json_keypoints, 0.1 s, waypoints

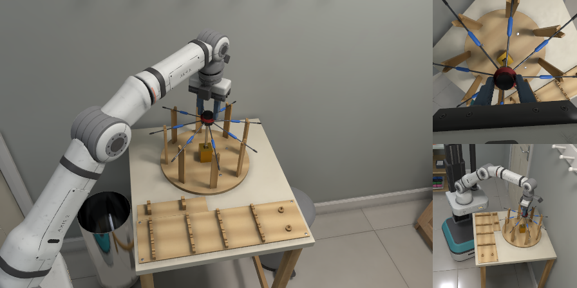R 676 249 201, 0 0 -100, 62 -79 0, 39. Camera 235 -482 880, 40 61 -69, 87 -50 6
{"arm": {"points": [675.8, 248.7, 321.4, 657.6, 271.8, 201.4, 693.6, 225.6, 201.4]}}

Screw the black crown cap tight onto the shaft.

{"arm": {"points": [676.7, 248.3, 321.3, 649.1, 259.4, 201.4, 703.6, 238.1, 201.2]}}
